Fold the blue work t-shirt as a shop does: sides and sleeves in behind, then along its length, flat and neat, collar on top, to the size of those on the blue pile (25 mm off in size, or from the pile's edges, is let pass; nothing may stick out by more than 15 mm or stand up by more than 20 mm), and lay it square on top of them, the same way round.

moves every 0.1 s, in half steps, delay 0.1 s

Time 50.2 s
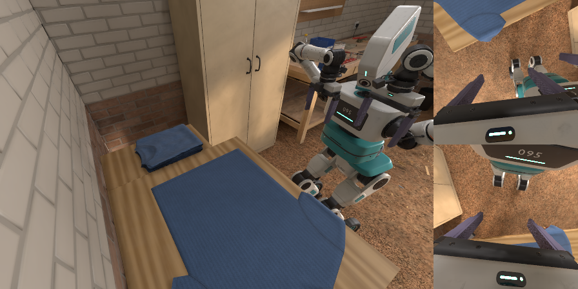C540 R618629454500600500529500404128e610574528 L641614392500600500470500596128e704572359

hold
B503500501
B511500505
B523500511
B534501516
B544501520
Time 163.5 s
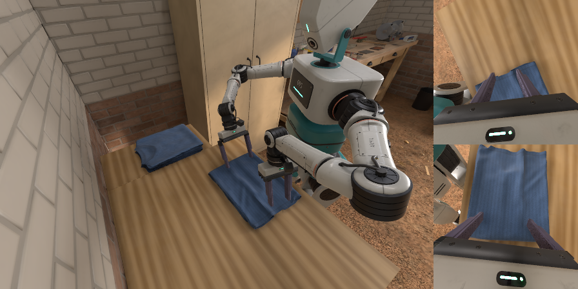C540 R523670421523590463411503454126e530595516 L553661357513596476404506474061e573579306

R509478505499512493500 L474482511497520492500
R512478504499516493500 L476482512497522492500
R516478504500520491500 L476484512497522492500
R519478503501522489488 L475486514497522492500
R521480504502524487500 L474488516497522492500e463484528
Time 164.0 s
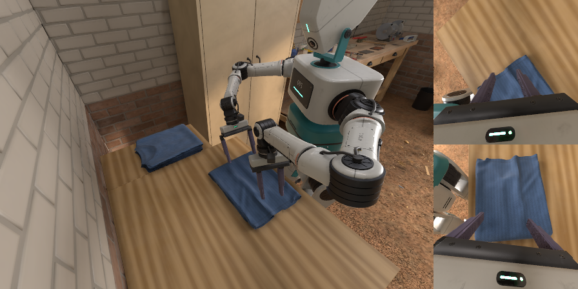C540 R527664422523588459405511469111e531592521 L546656360515595471401514494061e563577312

R521480506502526487493 L474490516497524492500
R524480506500528487500 L473494518496524491500
R527482505501528485492 L475496519496524491500
R527484505501528485500 L476498521498524490500
R527486505501530485494 L476500521498524490500
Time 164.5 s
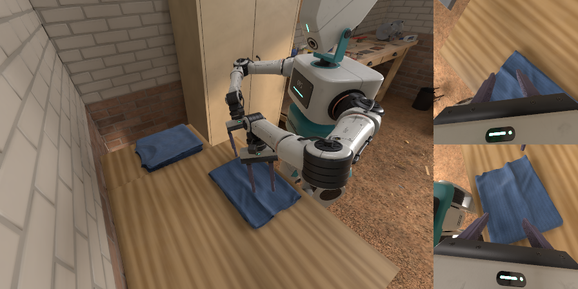C540 R534659423523586454403524495096e533590527 L539655365516592465404523516061e553574320

R527488505500530482500e510490521 L473500522497524489500
R526488502500530482494 L472500524497524489500
R523490503502528483500 L473500527497522487500
R524494501502526483496 L476500526497522487500
R522496500501526485500 L473500527497524487500
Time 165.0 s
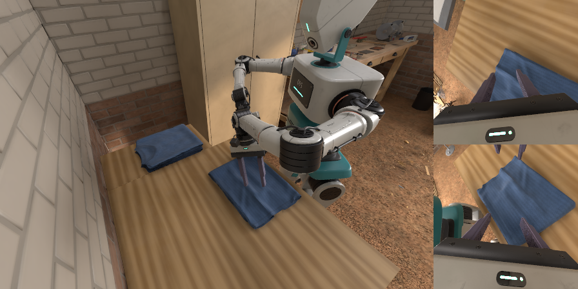C540 R541656424523583449410539522080e536588532 L532654372518589458413534536061e544575332

R522498500501524485497 L472500528497524487500e471486553
R521498499501524485500 L472500528497524489500e473474558
R521498499502524483496 L472498528497522489500e476478555
R521496497501522485500 L474498529497522487500e478494552
R522498496501522485497 L474500529497522487500e480500553
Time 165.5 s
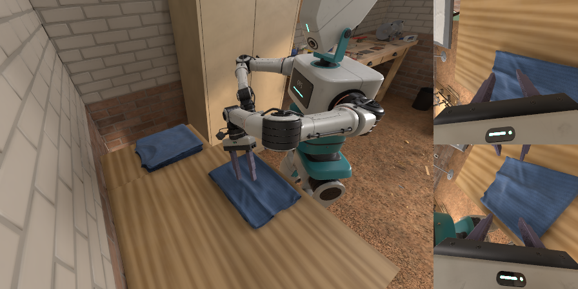C540 R546655424522580445425550542073e537588535 L524654380519585452428546553061e536571347

R521498495501522485500 L474502529497520485500
R520498497502522483497 L474500529497520485500e484502554
R521498495502522483500 L476500530497520487500e486500554
R519500494501522485500 L476500530497520487500e490494555
R519500494501520485500 L476500530497518487500
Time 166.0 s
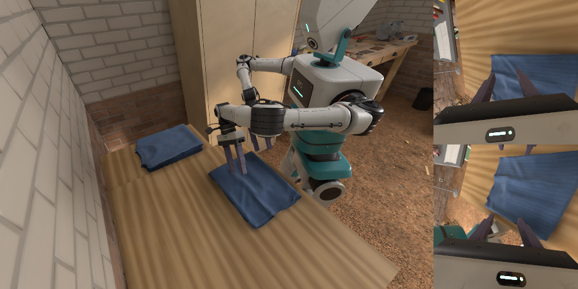C540 R552655423522578441444560557067e538588536 L517655388521581445447556563061e532571362

R519500494501518485496 L475500532497518487500
R519500494501518485500 L479500532497518487500e495506554
R517498493502518487500 L480500530497516487500e499498555
R516498495502518487500 L479500528497516489500e500502554
R517500493502516487497 L479500528499516488500
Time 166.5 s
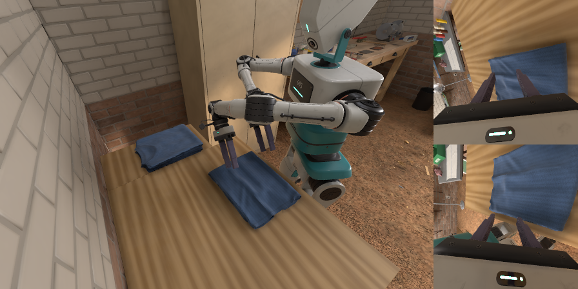C540 R557654421522576438464565567063e538589536 L511654397521577439465564568061e531573377

R515500492500516487500 L481502528499514488500
R514500494502514487500 L485500526498512490500
R508500497501508494500 L490500515498508495500
hold
R500500500
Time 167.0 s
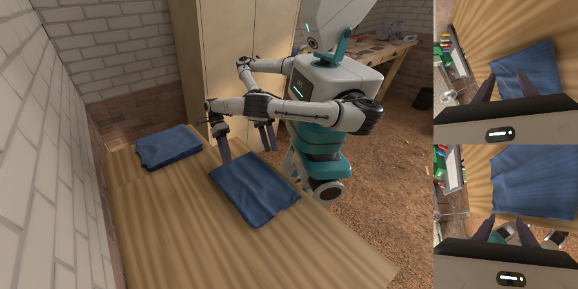C540 R560654420522574437476567570060e538590536 L508654402522574437476567570061e531577386

L500500500
B499500500
B491500500
B476500500
R504498500500500500500 B461500500
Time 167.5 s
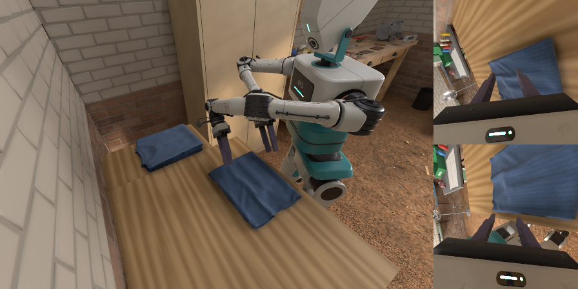C540 R562655420522574437476567570060e539590536 L510655402522574437476567570061e532576386

B451500500
B449500500
B455500501
B467500501
B483500500
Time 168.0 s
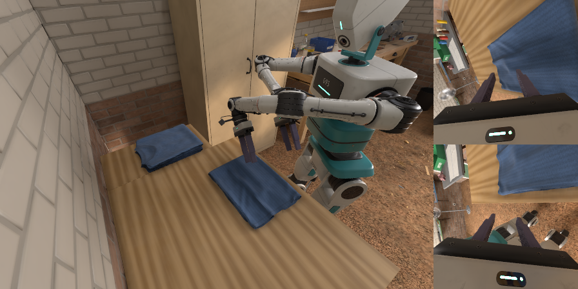C540 R588654421522574437475567570060e563590537 L536654403521575437476567570061e557576386

R496502500 B496500497
B502500490
B502500479
B500500469
L503500504 B499500460
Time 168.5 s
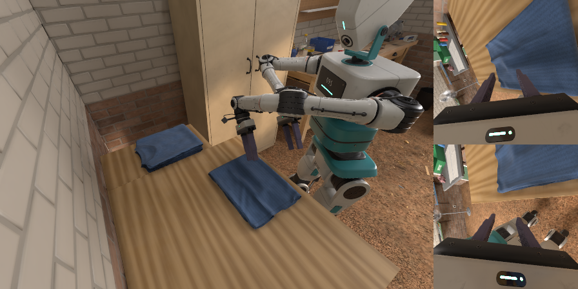C540 R589655423519574436479567571060e571590539 L536654407519575436479567571061e559576389

R499500502 L501500503 B500500451
L499500502 B500500443
B500500437
R502500501500502500500 B499500431
B499500427
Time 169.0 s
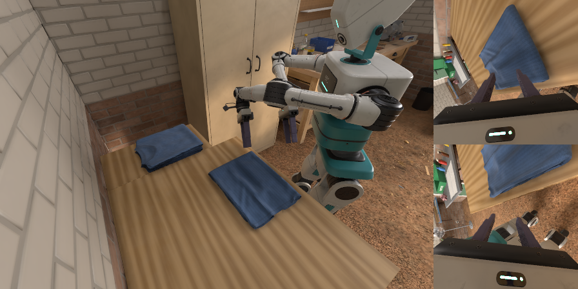C540 R587654436505574433494567574060e592590553 L532654432505574433494567574061e552577408

B500500424
B500500422
B500500421
B500500422
L502500501500502500500 B500500425
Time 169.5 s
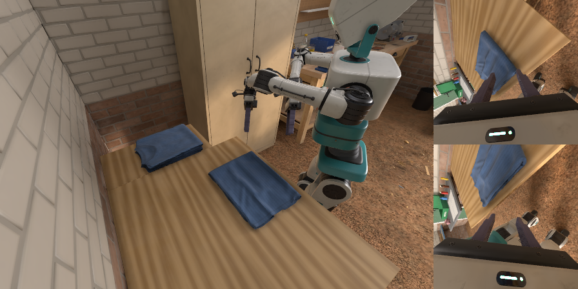C540 R591655456483574435519567572060e637590565 L537654469483574435518567572061e548577443

B500500429
L500500500500500500500 B500500433
B500500439
B500500447
L498500499 B500500455
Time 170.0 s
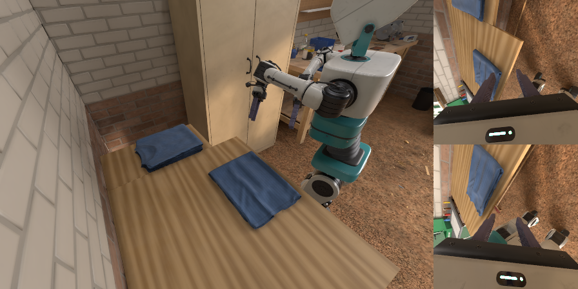C540 R597655469467574441536567565060e668590564 L549654496468574441536567565061e553577467

R498500499 B500500464
L498500499 B500500474
B500500484
R498500499500498500500 L499500497 B501500493
B508500499
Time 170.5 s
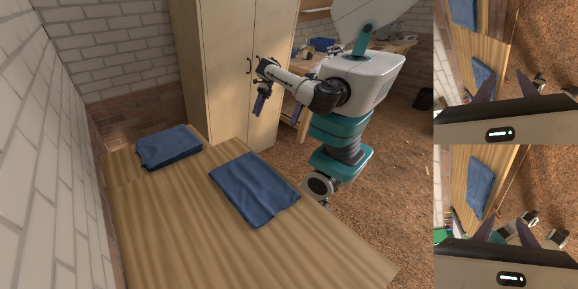C540 R600654473463574444541567562060e679590562 L554654504463574444541567562061e556577476

B520500501
B534500501
B547500500
B555500500
B559500500
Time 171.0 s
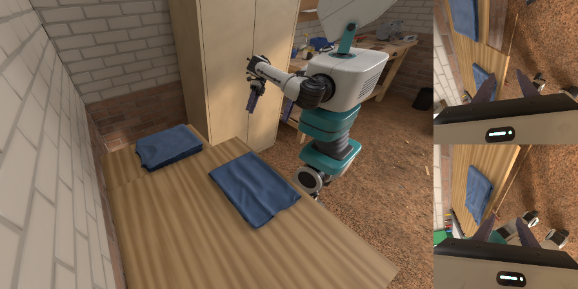C540 R589654486463574444541567562060e670590572 L544654517463574445541567562061e547576486

B559500500
B555500500
L500500500 B547500501
B537500501
B524500500
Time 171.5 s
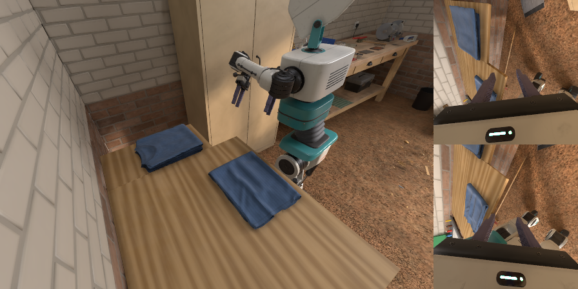C540 R569655511463574444541567562060e648590599 L523655541463574444541567562061e525577512

B510500500
hold
hold
hold
hold
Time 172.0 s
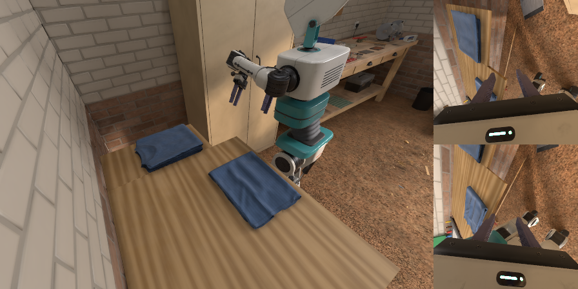C540 R568654512463574444541567562060e646590601 L522654542463574444541567562061e523577514

hold
hold
hold
B501500504
B502500511
B504500520
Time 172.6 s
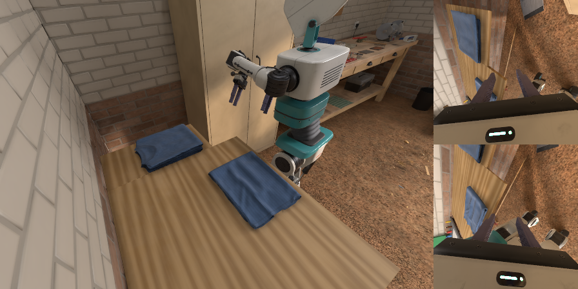C540 R568654512463574444540567562060e646590601 L521654542463574444541567562061e523577514

B507500529
B509500537
L498502499 B511501544
B512501551
R499500497 B513501558
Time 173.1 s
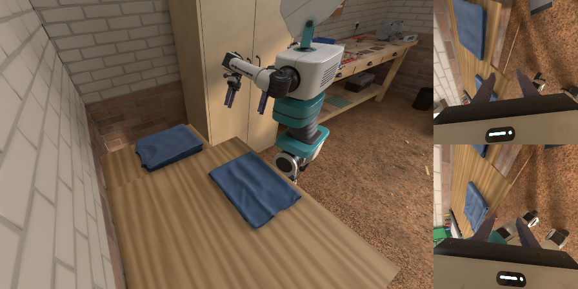C540 R560654508472574439531567567060e621590608 L510654532471574440532567567061e514577502

B514501564
B516501569
L499500497 B517501573
B518501576
B518501579
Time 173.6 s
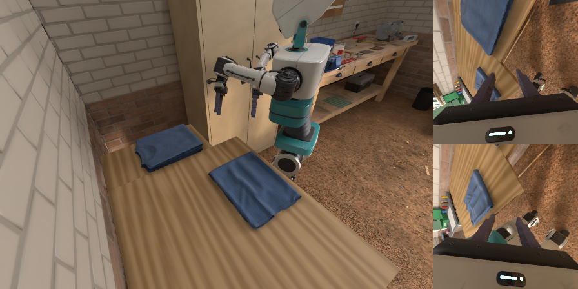C540 R547655498488574434513567573060e579590610 L492655508488574434514567573061e504576480

B518501581
B519501581
B519502580
B518502579
B517501577
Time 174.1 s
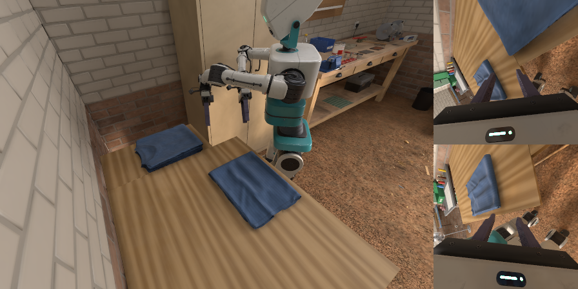C540 R536655483509574434490567573060e532590599 L481655475509574434491567574061e500576452

B517501573
B516501569
B515501565
L500498500 B514501559
R500500500 B512500552
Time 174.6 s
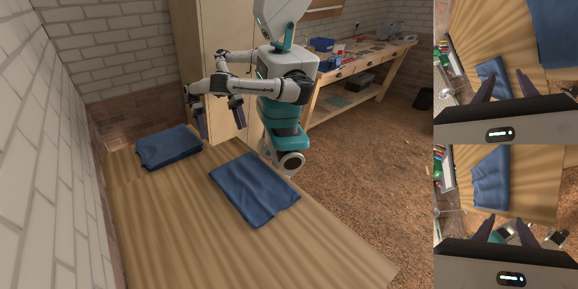C540 R530655467526574438471567568060e497590580 L479655445526574439471567569061e504576429

B510500545
L501500503 B509500538
B507501530
B505500522
B503500513
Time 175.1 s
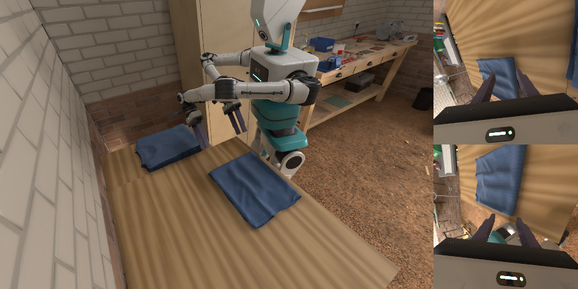C540 R529655458535574443461567563060e481591566 L482655429535574443461567564061e508576418

L498498504
R499500502
L500500500
hold
hold
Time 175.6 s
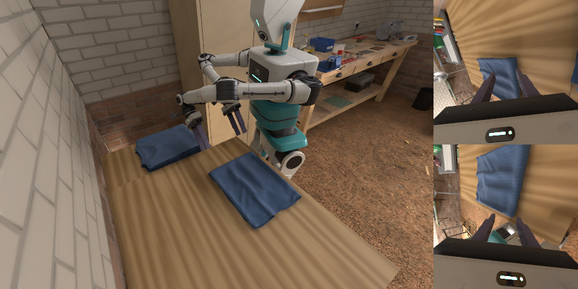C540 R529655457536574443460567563060e480590565 L482654428536574443460567563061e509577418

hold
R500506500 L500506500
R503514499498500499500 L503514499498500499500
R503520499 L503520499
R503524499498500499497 L503524499498500499497
R505530498496500498500 L504530497496500498500
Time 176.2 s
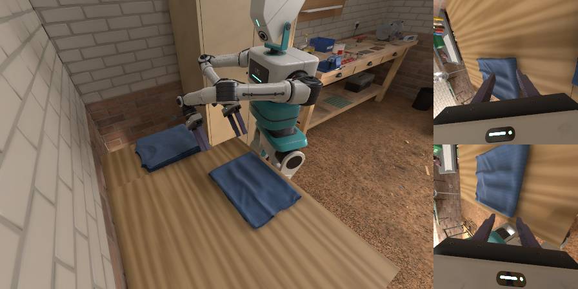C540 R529658457536574443460568562060e480594565 L482658428536574443461568562061e508579419

R505532496496502498500 L505534496496500498500
R505536494496502498500 L505536494496500498500
R508538493496500498500 L506538492496502498500
R508538493496500498496 L508540493496502498500
R507538490496502498500e503524490 L509538491496500498497
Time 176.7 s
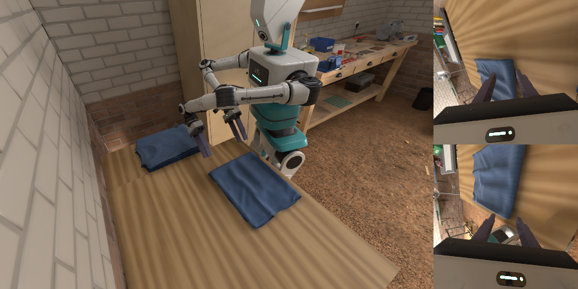C540 R531668456538571440462571560060e482602565 L484667426537571440463571560058e508587421

R510536489496502498500 L508536488496500498500
R509534487496500498497 L509534487496500498500
R509530487496500498500 L510530485
R510528485 L511528483498500499500
R512524481498500499500 L510524480496500498500
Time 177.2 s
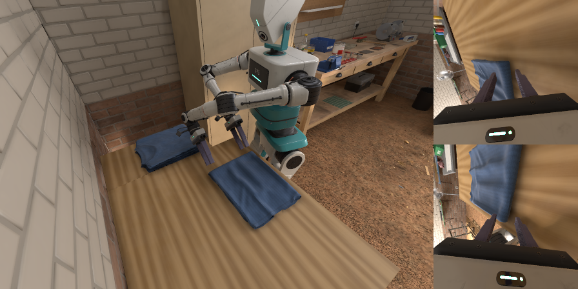C540 R534677452539568438464573558053e483609561 L487677422539568438464573558055e509593421

R511518479 L512520481496500498497
R510510480498500499500 L512512481
R512504481 L512504481
R512504481 L513504480
R512504481 L512502481
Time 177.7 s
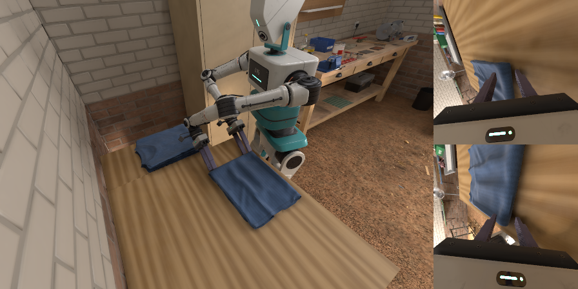C540 R536680448539567437464574557053e484613557 L489680418539567437464574556051e509594418

R513504480 L512502481
R512504481 L508502484
R508504484 L507502486
R510504485e502508487 L507502486
R509504487e503508490 L506502488
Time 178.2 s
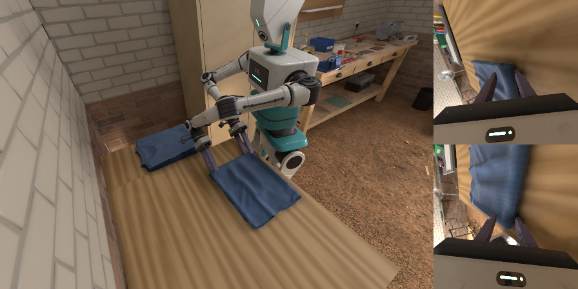C540 R538680444539568438464573557053e484615553 L492680414539567437464574557052e509592413

R507504490e503508495 L505502491
R505504491e502506496
hold
hold
hold
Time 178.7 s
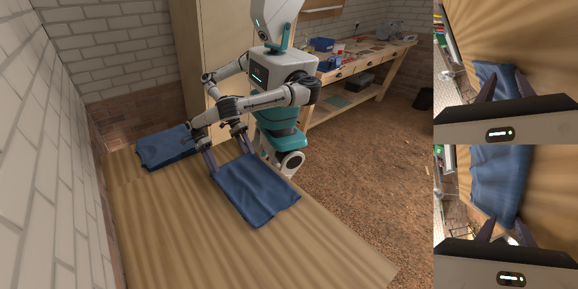C540 R539680443539568438464574557053e484616551 L492680413539567437464574557051e510592412

R503504495498500499487 L502502496500500500489
hold
R502504496 L501502498
hold
R501502498
hold
